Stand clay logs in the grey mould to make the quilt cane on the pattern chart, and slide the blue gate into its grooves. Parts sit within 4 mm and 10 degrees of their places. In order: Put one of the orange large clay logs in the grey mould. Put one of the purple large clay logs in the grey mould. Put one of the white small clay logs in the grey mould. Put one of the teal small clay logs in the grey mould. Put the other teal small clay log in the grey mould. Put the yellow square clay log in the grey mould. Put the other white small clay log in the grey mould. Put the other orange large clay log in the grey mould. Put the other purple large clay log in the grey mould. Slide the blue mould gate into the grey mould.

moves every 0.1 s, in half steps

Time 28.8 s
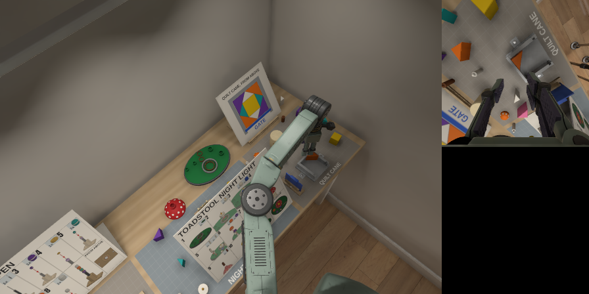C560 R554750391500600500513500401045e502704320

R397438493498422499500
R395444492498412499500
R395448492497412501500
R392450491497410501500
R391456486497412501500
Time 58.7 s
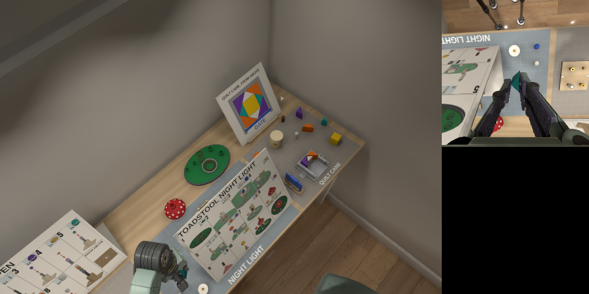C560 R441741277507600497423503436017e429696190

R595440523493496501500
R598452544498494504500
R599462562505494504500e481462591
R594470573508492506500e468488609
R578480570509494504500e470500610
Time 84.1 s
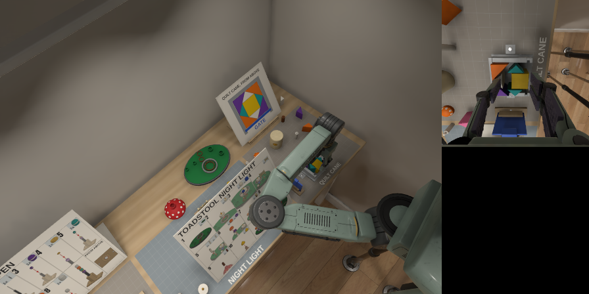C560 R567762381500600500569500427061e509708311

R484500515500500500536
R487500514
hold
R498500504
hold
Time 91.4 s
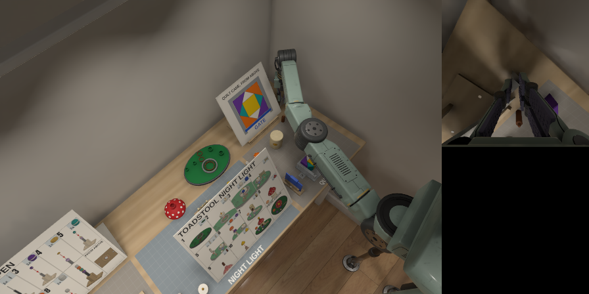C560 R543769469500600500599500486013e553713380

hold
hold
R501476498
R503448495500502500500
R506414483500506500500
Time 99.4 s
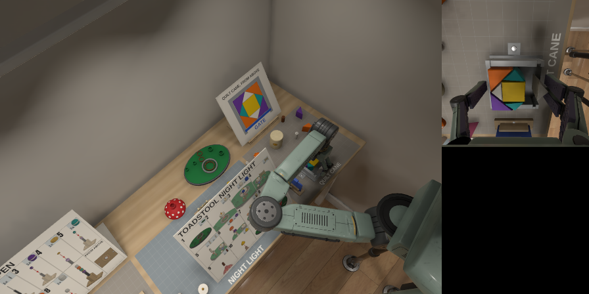C560 R565774382500600499569499427103e508714312

R499518502
R493506506
R488502512
R486500516
R486500516
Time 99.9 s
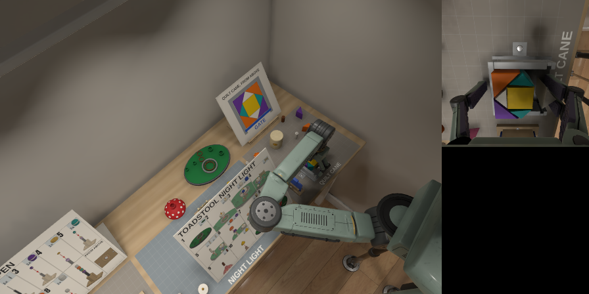C560 R563776384500600500569499427103e508716313

R488500512
R491500509
hold
R499500502
hold
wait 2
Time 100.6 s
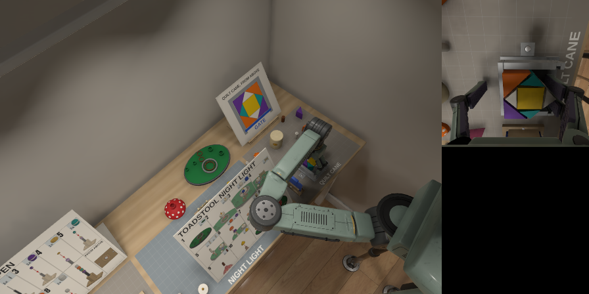C560 R562776386500600500569500427103e508716313

R501494498
R504486495
R504468495
R504452497
R500444500
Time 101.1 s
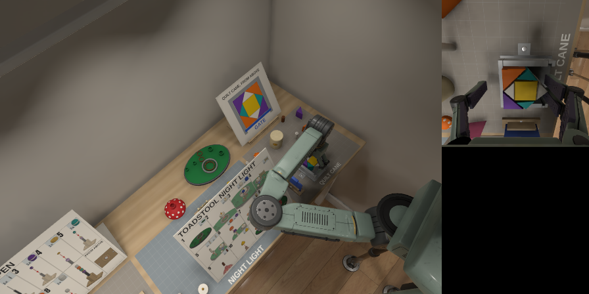C560 R562770386500600500569500427103e508713313

R500446500e502482501
R500466500
R500486500
hold
hold
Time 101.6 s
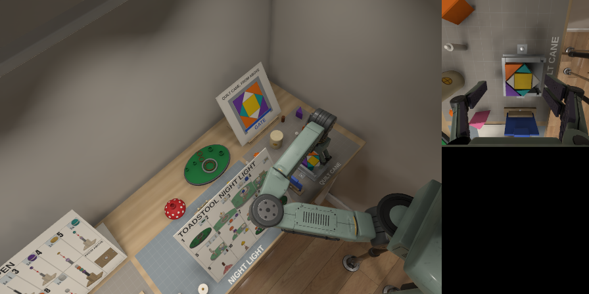C560 R562763386500600500569500427103e509710313

R502490501500500500460
R501476503500498500460
R502462510500486500460
R502454519500470500460
R502460532500448500460
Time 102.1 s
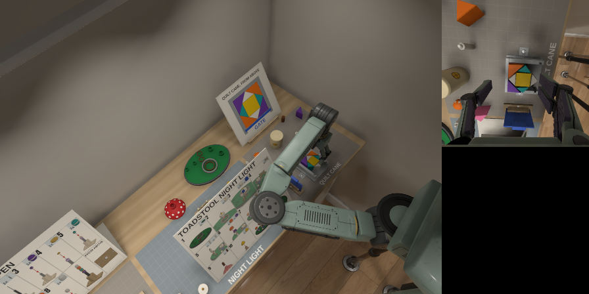C560 R563756388500600500575500434083e510705315

R504474544500432500460
R506490552500426500466
R507498556500424500500
R507500556500424500500
R507500556500424500500
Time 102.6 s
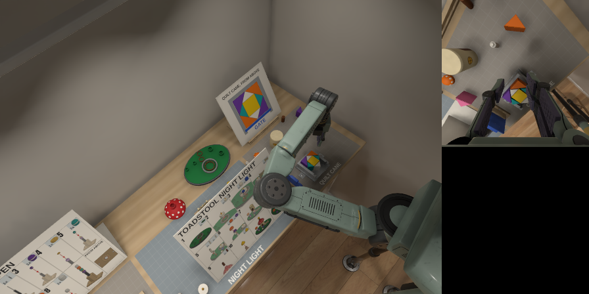C560 R564752401501600500600499493041e514696325

R507498556500424500500
R506498558502424501500
R507500556502424501500
R507500556502422501500e519504549
R507500556500424500500e515522552
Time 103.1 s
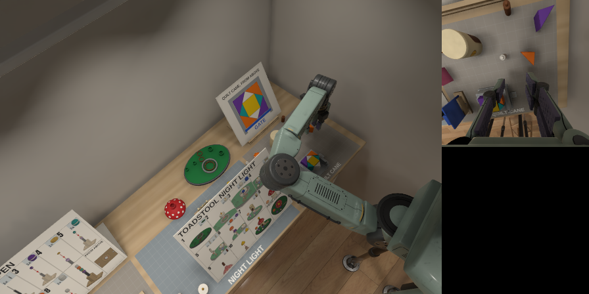C560 R566752415500600500581500558040e520692337

R507504556500424500500e519514549
R506512554502424501500
R506522547502426501500
R504532533502438501500
R502534519502458501500
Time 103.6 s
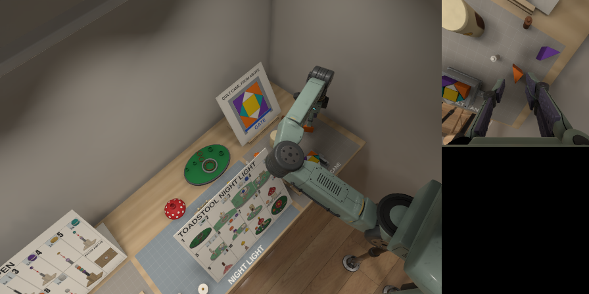C560 R568756428500600500531500595040e525694348

R501528507502478501500
R501520503
R500512500
hold
hold
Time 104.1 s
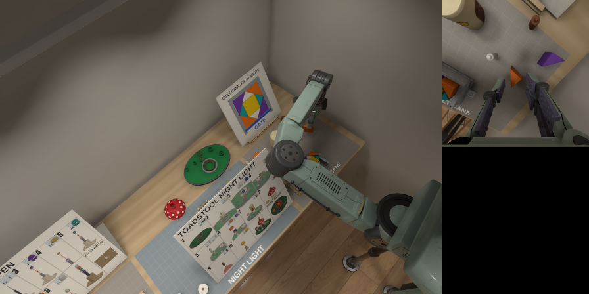C560 R568761429500600500521500598040e525695349

hold
R501520498
R503538499500502500500
R503542499
R502530501
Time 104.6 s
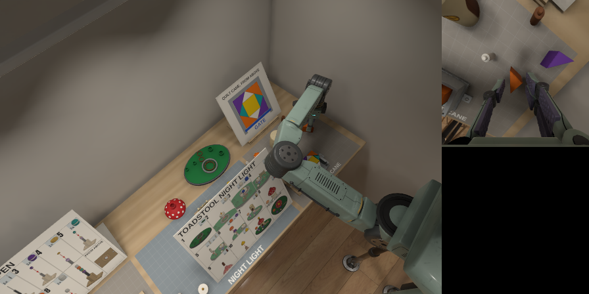C560 R568768429500600500522500598040e525698349

R500516500
hold
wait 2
R498500499500500500471
hold
R500500500
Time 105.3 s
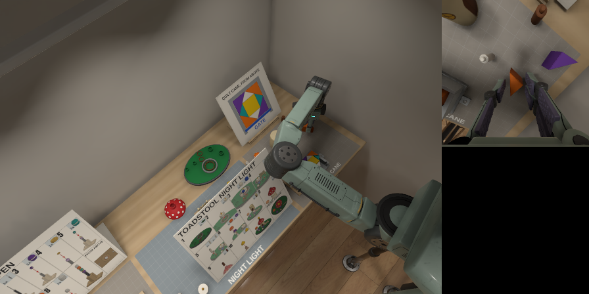C560 R568769428500600500522500598035e525698349

hold
hold
hold
hold
hold
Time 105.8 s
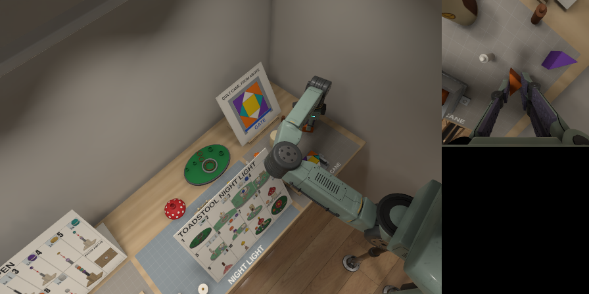C560 R568769429500600500522500598020e525698349

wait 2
R500486500
R500468500500502500500
R499448497500516500500
R498438495500532500500
R501432489498554499500
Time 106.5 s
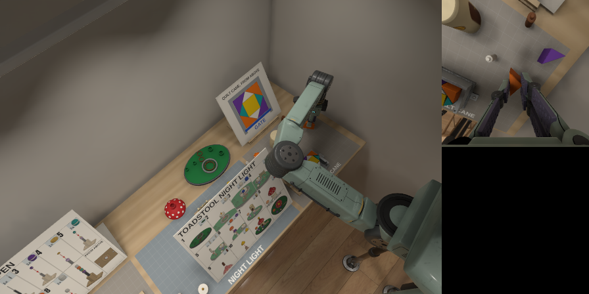C560 R568760428500600501533499594020e525695348

R501432483498572499500
R502438472500582500500
R501448461500584500500
R502466445500584500500
R501486436497582501500e472518460
